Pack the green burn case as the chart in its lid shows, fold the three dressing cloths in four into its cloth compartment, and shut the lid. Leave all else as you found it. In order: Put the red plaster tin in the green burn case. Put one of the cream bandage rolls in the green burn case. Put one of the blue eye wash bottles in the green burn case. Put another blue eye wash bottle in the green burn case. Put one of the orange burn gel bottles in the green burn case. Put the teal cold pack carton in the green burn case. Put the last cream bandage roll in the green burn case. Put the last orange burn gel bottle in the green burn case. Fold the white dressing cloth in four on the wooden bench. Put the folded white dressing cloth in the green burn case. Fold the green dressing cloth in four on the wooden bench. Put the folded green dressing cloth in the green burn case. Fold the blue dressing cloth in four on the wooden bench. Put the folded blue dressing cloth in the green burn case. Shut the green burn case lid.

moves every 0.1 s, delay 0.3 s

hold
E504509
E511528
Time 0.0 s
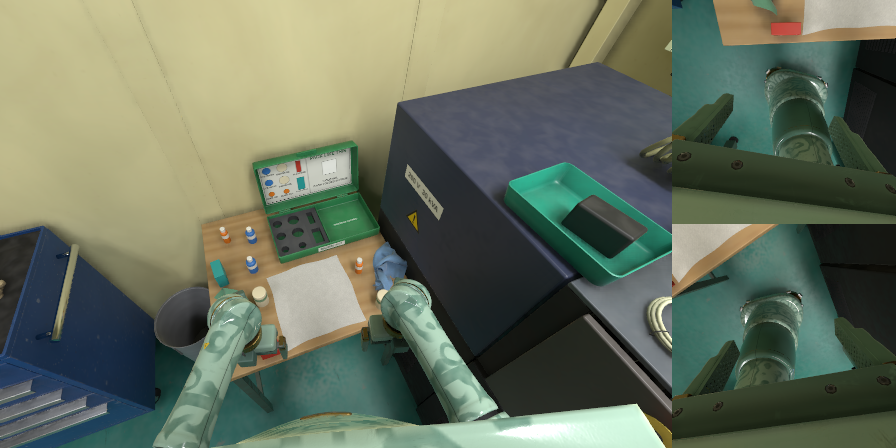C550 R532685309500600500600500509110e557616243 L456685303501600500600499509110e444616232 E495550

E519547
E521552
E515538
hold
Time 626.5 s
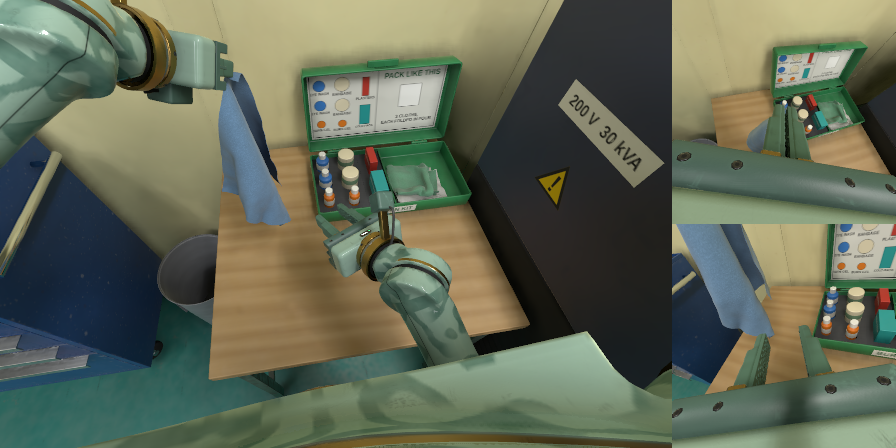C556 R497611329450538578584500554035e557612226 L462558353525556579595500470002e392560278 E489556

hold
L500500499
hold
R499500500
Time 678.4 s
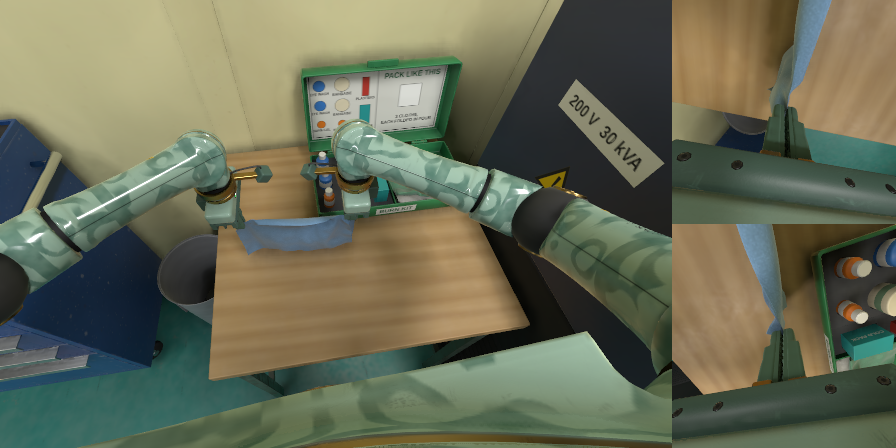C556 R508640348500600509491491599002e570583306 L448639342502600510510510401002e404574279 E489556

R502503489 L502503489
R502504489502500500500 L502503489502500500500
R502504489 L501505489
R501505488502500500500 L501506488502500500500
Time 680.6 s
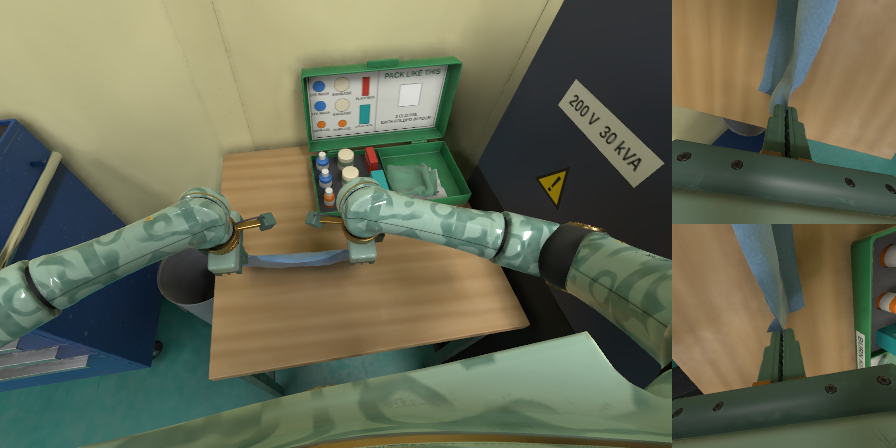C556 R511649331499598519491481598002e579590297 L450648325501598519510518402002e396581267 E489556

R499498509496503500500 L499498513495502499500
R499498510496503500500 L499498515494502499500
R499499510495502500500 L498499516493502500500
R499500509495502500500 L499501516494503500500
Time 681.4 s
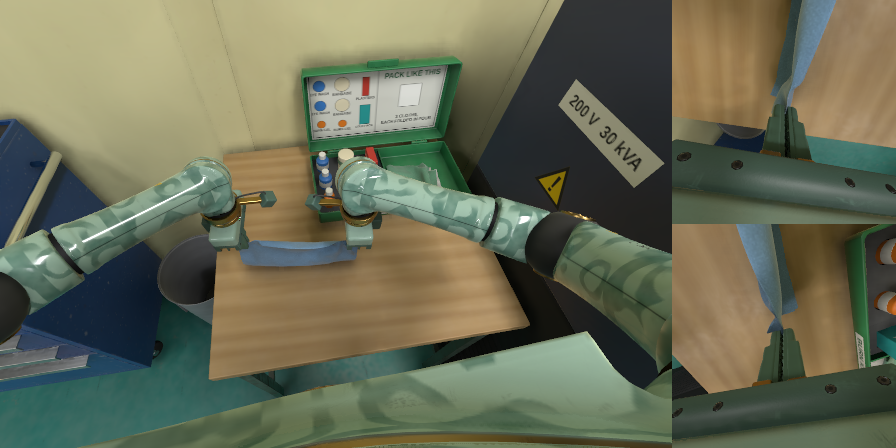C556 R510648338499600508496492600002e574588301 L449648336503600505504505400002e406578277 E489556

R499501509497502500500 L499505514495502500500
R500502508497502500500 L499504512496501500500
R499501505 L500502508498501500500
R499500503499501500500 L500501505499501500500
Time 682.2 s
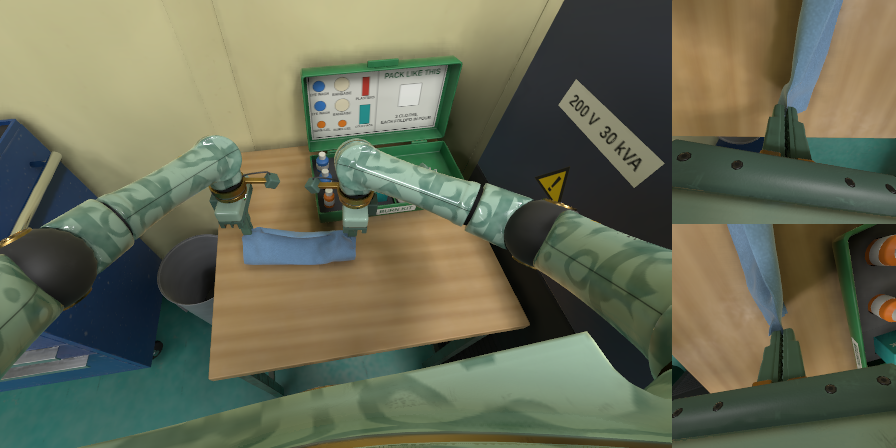C556 R509650344500600500501500600002e569586304 L449651346503600493499493400002e420576285 E489556

R501499496501499500500 L500499496502499500500
R501499494503498500500 L500498492503499500500
R501499491504498500500 L501497489504499500500
R501499489504498500500 L501496486504499500500
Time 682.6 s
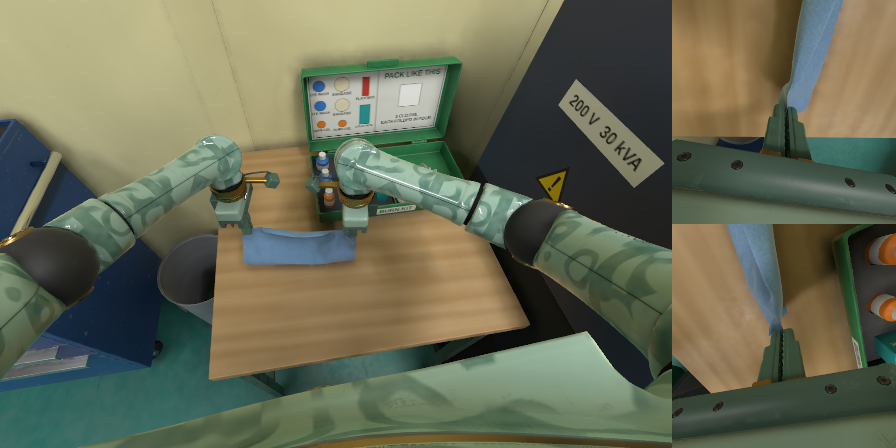C556 R510650343500600500501500600002e569586304 L449651345503600493499493400002e420576285 E489556

R501499487505498500500 L501496484505498500500
R501499487505498500500 L501496483505498500500
R501500487505498500500 L501497483505498500500
R502501488504498500500 L501497483505498500500
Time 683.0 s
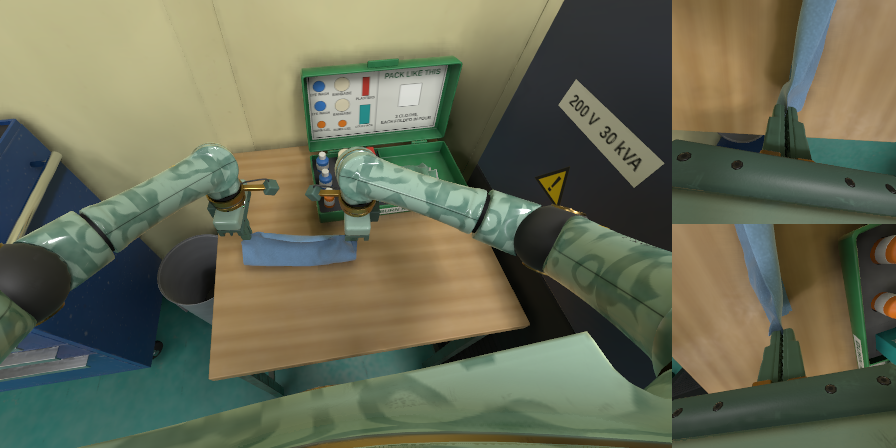C556 R510649340500600506498494600002e572588302 L449650341503600499501499400002e413577281 E489556

R501502488504498500500 L501498484505498500500
R501503488503498500500 L501501485505498500500
R501504488503498500500 L501502485505498500500
R502504489503498500500 L502503485504498500500
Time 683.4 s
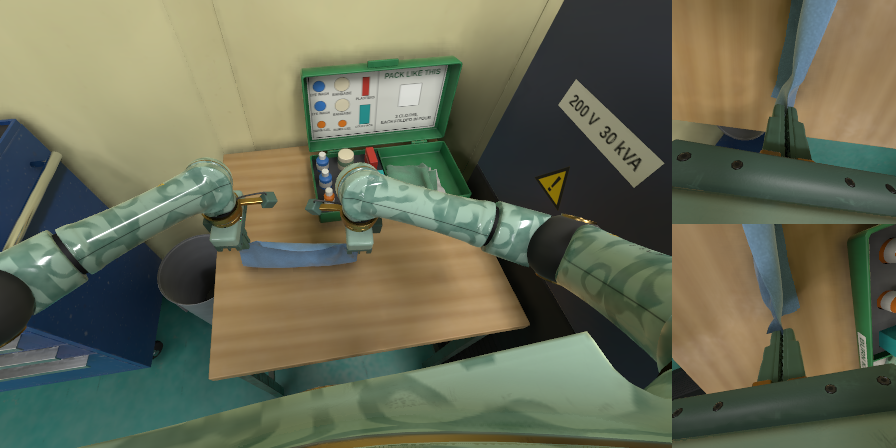C556 R510650334499599513495487599002e577590299 L449649333503600508505508400002e402579274 E489556

R502505490503498500500 L502504485504498501500
R501506490503498500500 L501505486504498501500
R501507490 L501505486503498500500
R501507490502499501500 L501506487503499500500
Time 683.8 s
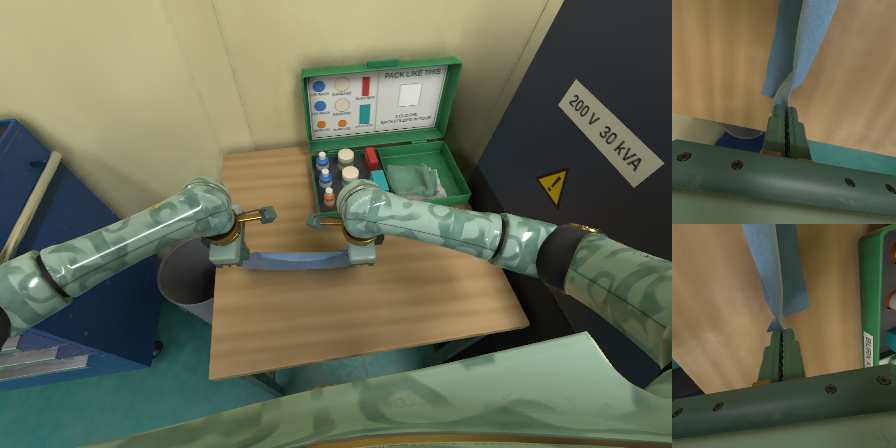C556 R511651330499599517492483598002e579591297 L450650328502599514507514401002e399581270 E489556

R502508491 L502508487503500500500
R502508491502500500500 L502509487502500500500
R501508490 L501510488502500500500
R501508490502500500500 L501510488502500500500
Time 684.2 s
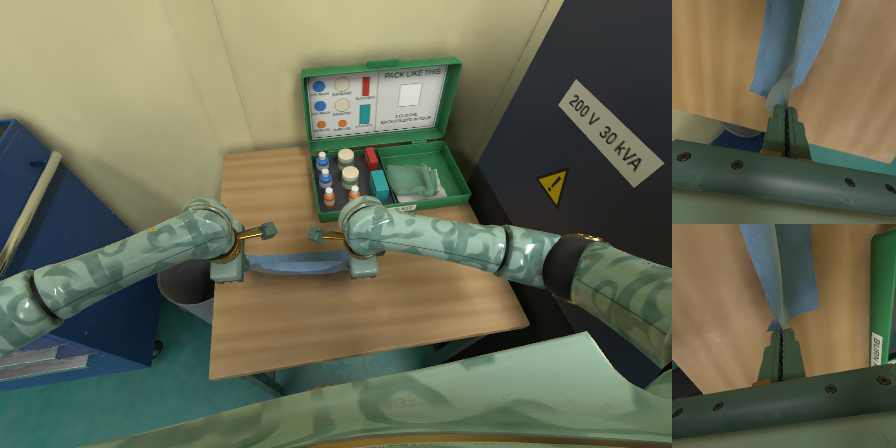C556 R511654326498598520490480597002e580593294 L450652322501598519509519402002e396583266 E489556

R501507491 L502510489502500501500
R501507492 L502509490
R501506494501500500500 L502507491502500500500
R501505495 L501506493
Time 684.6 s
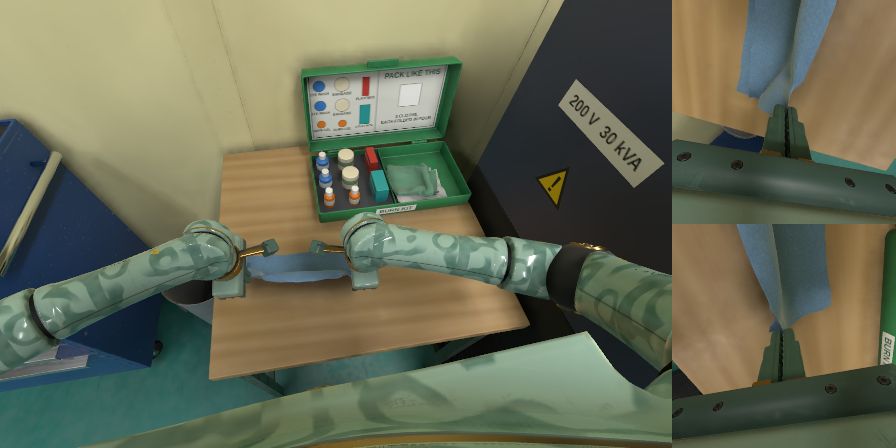C556 R512658322498597522490477597002e582594291 L451656317501598522509522403002e395585262 E489556

R501502496501500500500 L500504496
R500501498 L500501498
L500500499
R500500500
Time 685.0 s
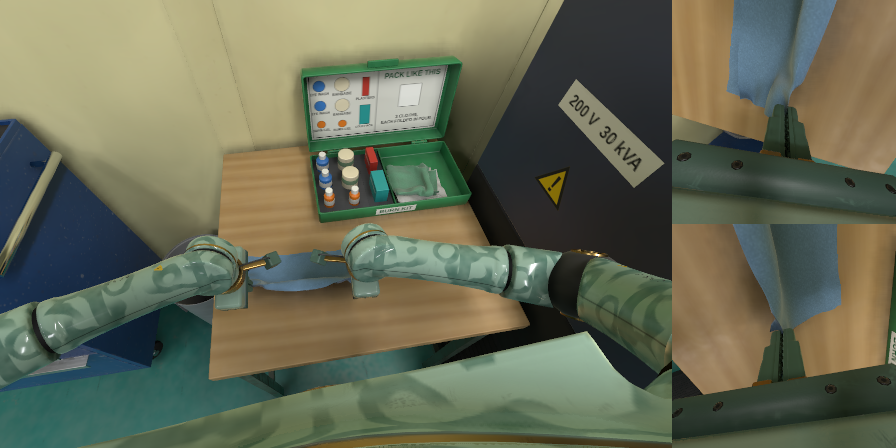C556 R512660320498597524490476597002e582596290 L452659314501597524509524403002e395587259 E489556

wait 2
R500500499 L500500499
R501501498 L500501498
R501503495501501500500 L501503496501500500500
R501504494 L501505494
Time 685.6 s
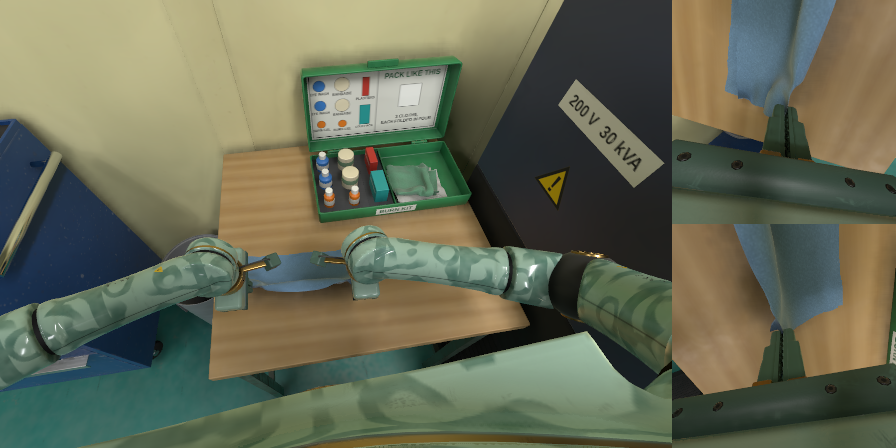C556 R512660320498597524490476597002e582596289 L452660314501597524509524403002e395587259 E489556

R501506492501501501500 L501506493502501500500
R501507491502500501500 L501506493
R501507491502500500500 L501507492
R501506492 L501507493501500500500
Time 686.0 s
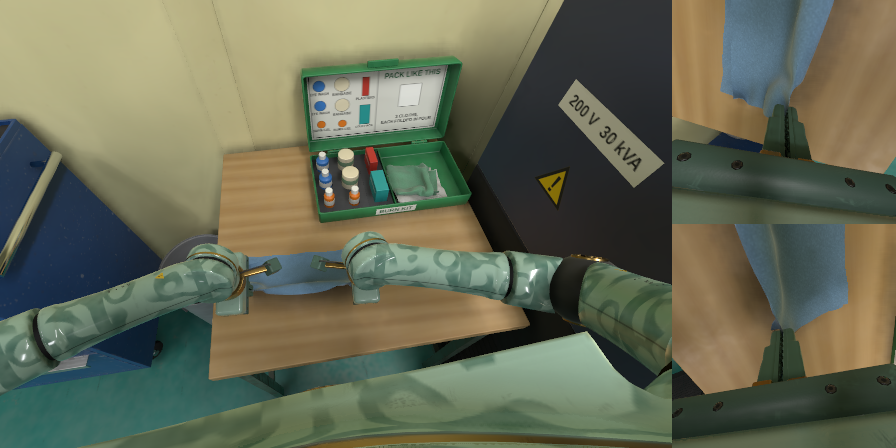C556 R513662317498597525492475596002e583597288 L452662312501597525509525404002e395588257 E489556

R501506494501501500500 L500507495502501500500
R501507495 L500507497
R500507497502500500500 L500506498501500500500
R500507500 L500506500501500500500
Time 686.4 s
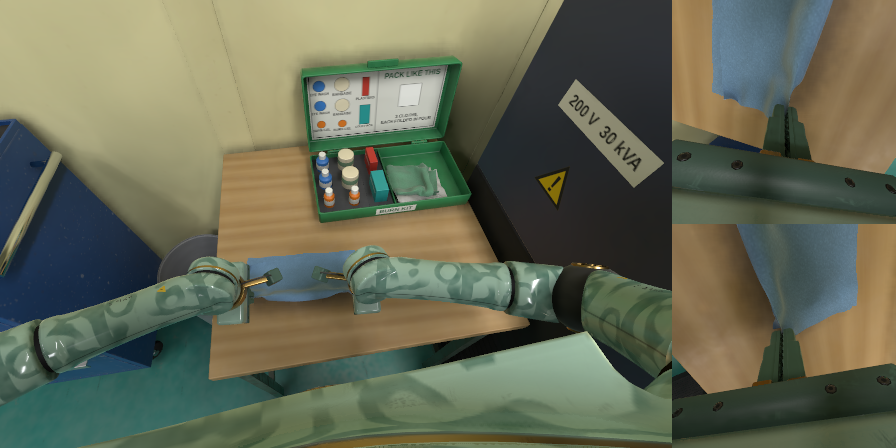C556 R513665314498596527492473596002e583598286 L452664309501596527508527404002e395590255 E489556

R500506501501500500500 L500506501
R500506502 L500505502501500500500
R500505502 L499504503
R500504503 L499504503
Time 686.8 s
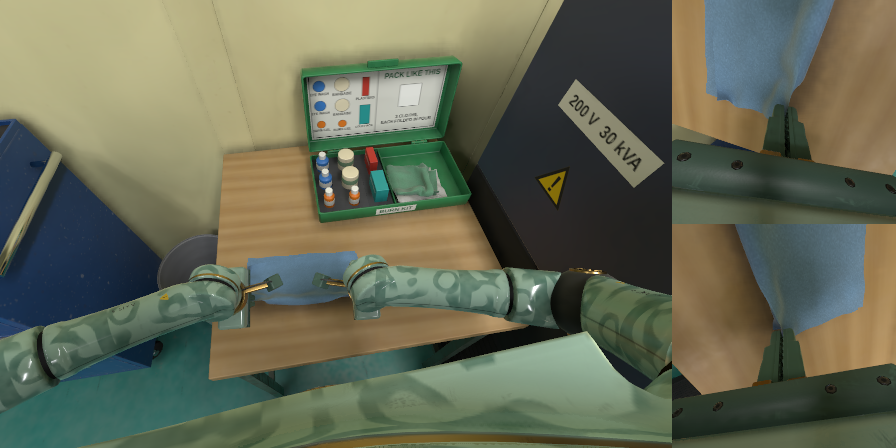C556 R513668314498596529492471595002e583599284 L452667309501596528508528404002e395591254 E489556

R499502502
R499501502 L500501501
R500501501
hold
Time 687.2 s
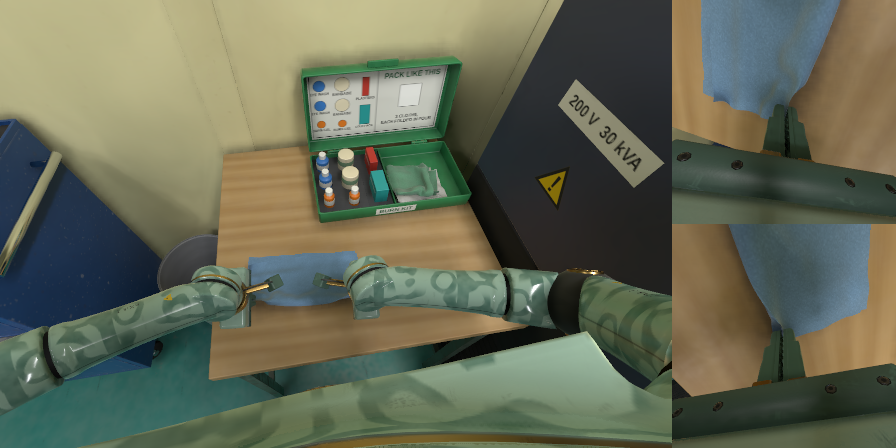C556 R513670315498596529492471595002e582599284 L452669310501596529508529405002e396591254 E489556

hold
L500500500
R500499499500500500510 L500500500500500500505
R500499499500500500506
L500499499500500500508
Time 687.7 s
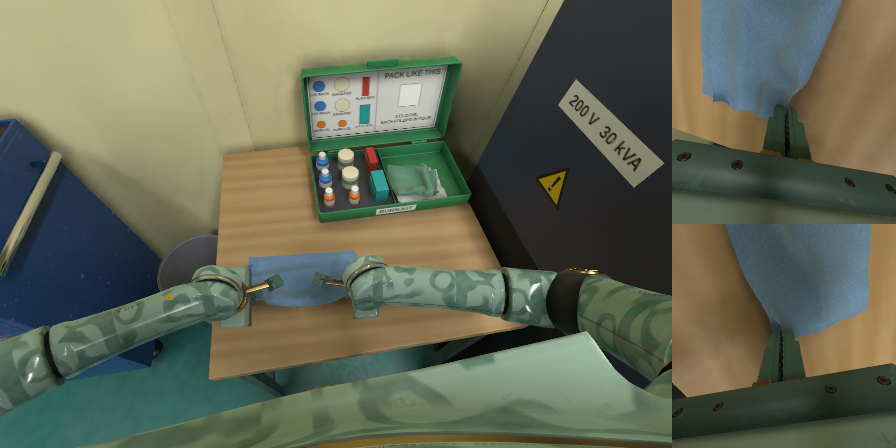C556 R513670315498596529492471595002e582599284 L452669310501596529508529405002e396591254 E489556

R500499499500500500495 L500499498
R500499498500500500510 L500499497500500500505
R501499497 L500499497
R501499497500500500517 L500498497500500501506
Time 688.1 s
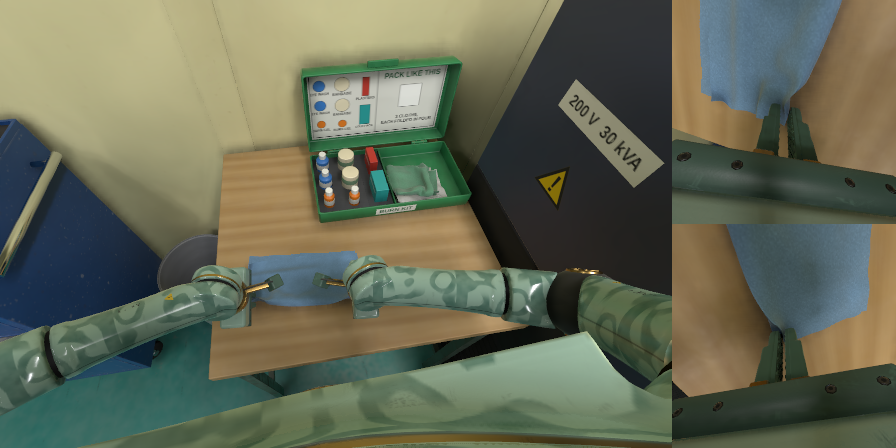C556 R513670315498596529492471595006e582599284 L452669310501596529508529405010e396591254 E489556

R500498497 L500498497
R500498497500500500505 L501499497500500500505
R500499496 L500499497
R501499496 L500498497
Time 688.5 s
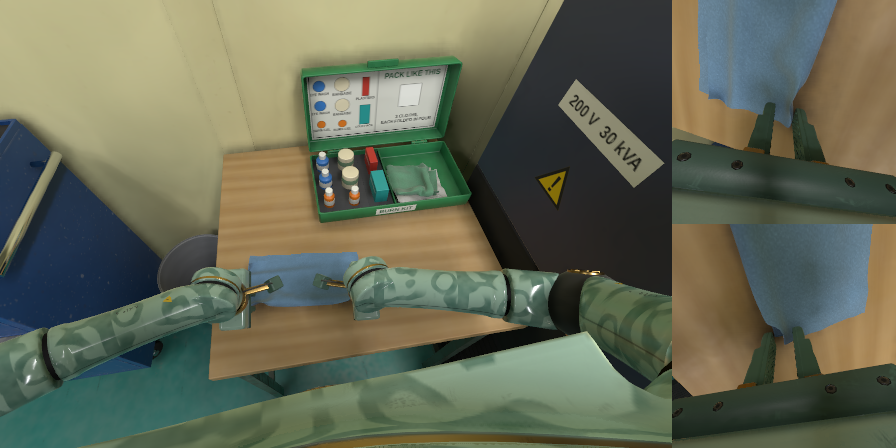C556 R513670314498596529492471595021e582599284 L452669309501596529508529405021e396591254 E489556

R500498497 L500497497
R500496498 L501497497500499500500
R500495498499498500500 L501496497499498500500
R500494498499497500503 L501494497499498499503
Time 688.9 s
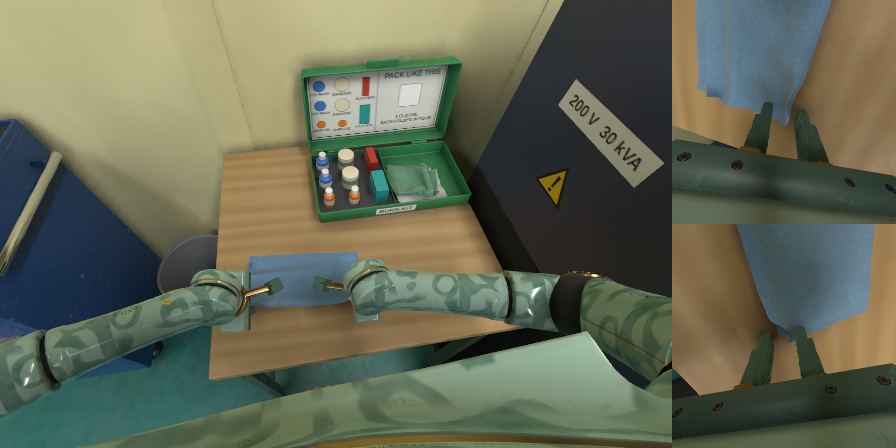C556 R513669313498596529492471595026e583599283 L452668308501596529508529405026e395591253 E489556

R499492499499497500500 L501492497499497499500
R499491499498497500500 L501492497498497499500e498496503
R499491500498496500500 L501492497498497499500e498496504
R499491500498496499500 L500492498498496499500
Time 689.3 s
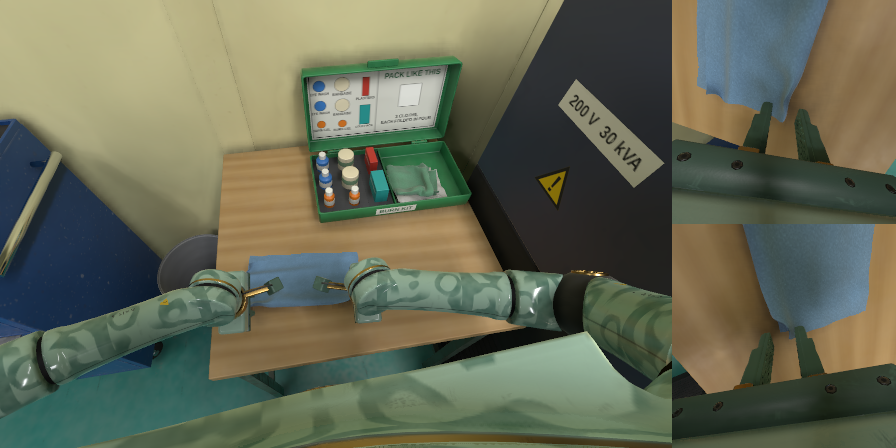C556 R513668312497596528490472596029e584599284 L452667307501596528510528404029e395591253 E489556

R499492500499497499500 L500492498
R499493499499498500500 L500493499499498500500
R500495499499498500500 L501495499499498500500
R500496500 L501497499499498500500
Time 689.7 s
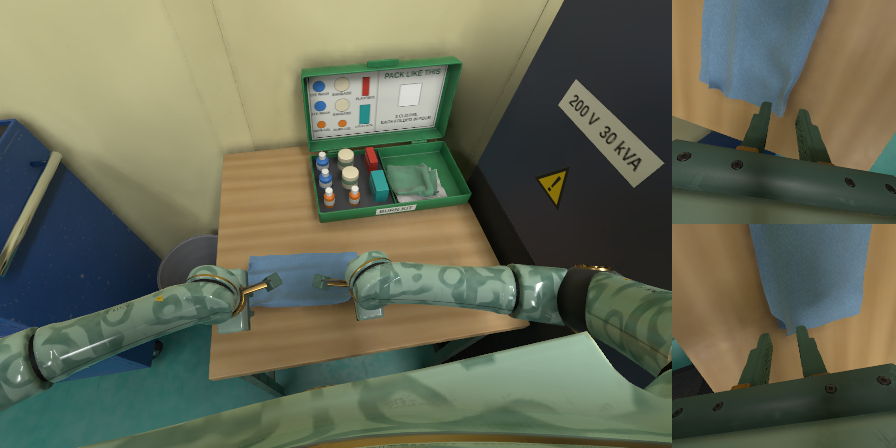C556 R513663312496597525485475596029e584597286 L452663305501597526516525404029e393590253 E489556

hold
hold
hold
R498499501499498500503 L501499500500498499503
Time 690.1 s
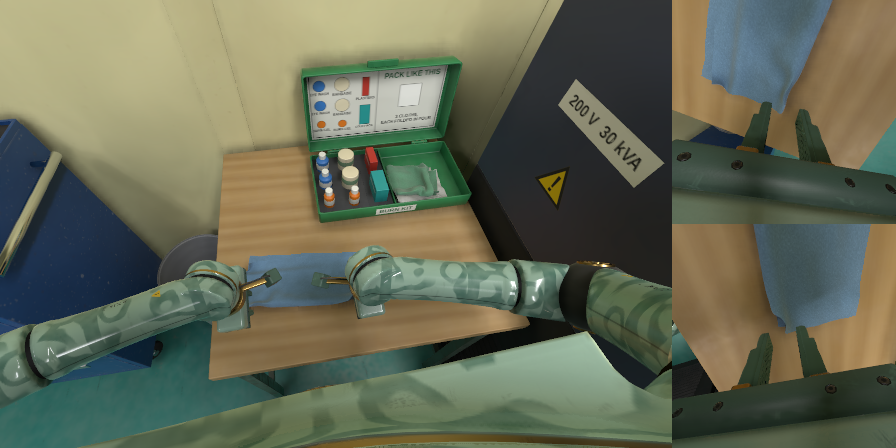C556 R513662312496597524482476595029e585597286 L453661305500597524518524405029e393589254 E489556

R497499503499496500505 L502499500500496498504
R495498507498493500500 L505499500500493497500
R493498510498489499500 L507498500500490497500
R491497513497486499500 L508497500500488496500
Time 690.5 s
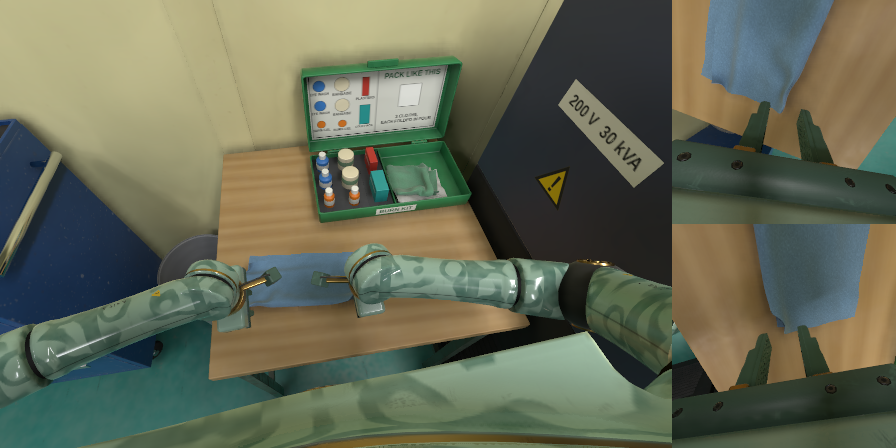C556 R512661312495597523480477595034e584597287 L453661305501597524521524405033e393590254 E489556

R489497514497485499503 L509497500499486495504
R489496515497484499500 L510497500499485494500
R489497515497484499500 L510497501500485494500
R489496516496484499500 L510497501500484494500
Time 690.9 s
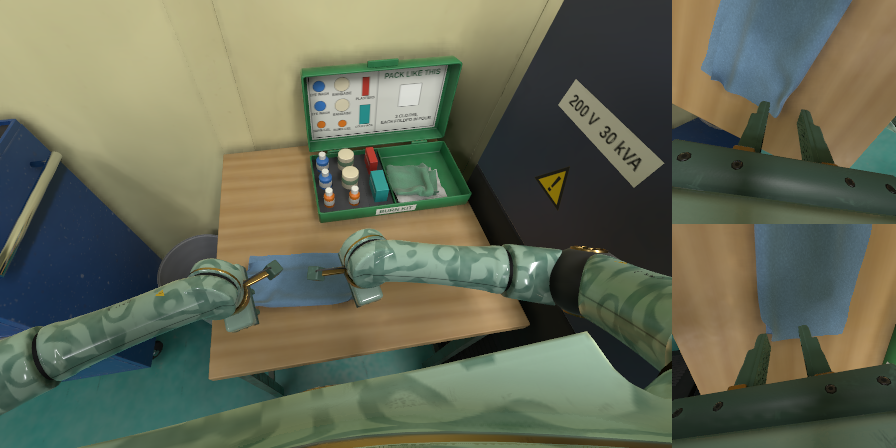C556 R509661317493598519465480592037e582595290 L456660305502597524535522409038e395591253 E489556

R489496516496484499503 L510497500500484494503
R489496515497484500500 L510497500500485495500
R490497514497484500500 L510497501500485495500
R489497513497484499500 L510498501500485495500
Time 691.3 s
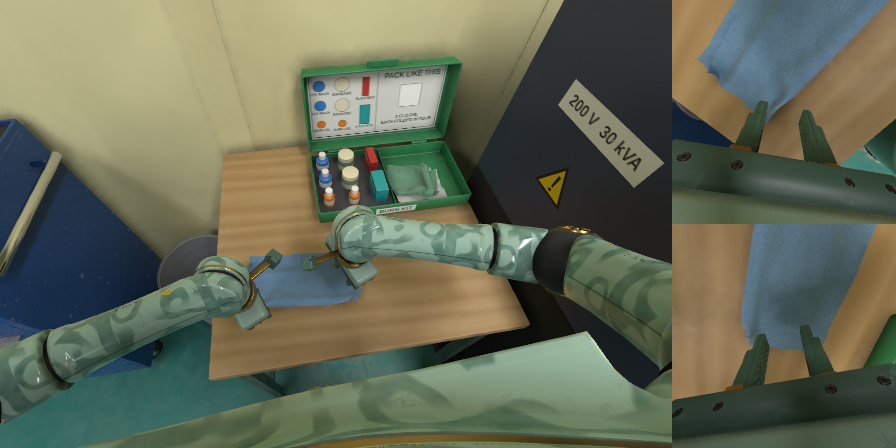C556 R504659323491599512445485582040e578592296 L460659306505597524557517419040e397593252 E489556

R488498513497484498500 L510499501500484495500
R488499511498484498500 L511501502501484496500
R488500509498483499500 L512501502502484496500
R487501508498483499500 L512502502502485496500
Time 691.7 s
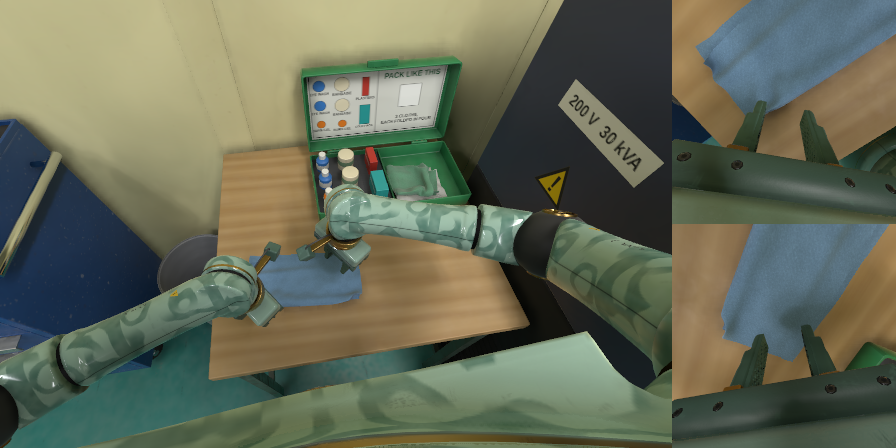C556 R499658330490599504425490565040e569588302 L464658306507597525576511436040e402597251 E489556

R486502507499484498500 L511502503503485497500
R486502507499484498500 L511502503503484497500
R486502507499484498500 L512502502502484497500
R487502507499484498500 L512502503502484497500
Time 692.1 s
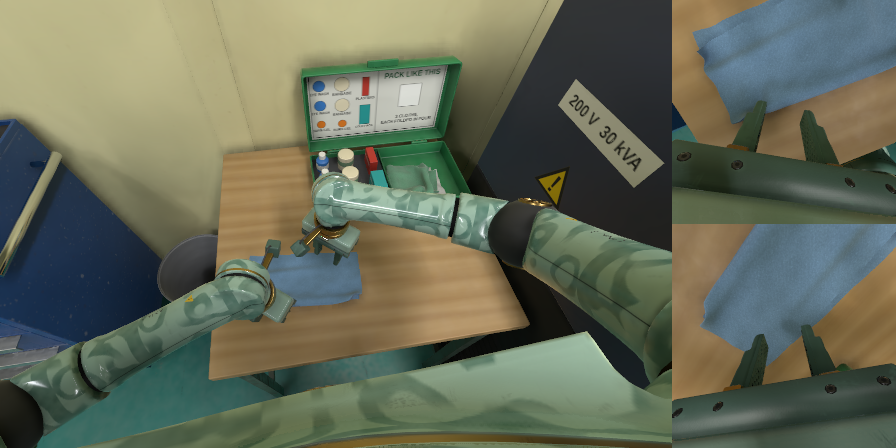C556 R494659333492600500413493548040e563587304 L469659307506596528588509453040e406600250 E489556

R487502507499484498500 L512503503503484497500
R487502507499484499500 L511503502503484498500e516507498
R486502507499484499500 L511503502502484498500
R486502507499484498500 L511502503502485497500
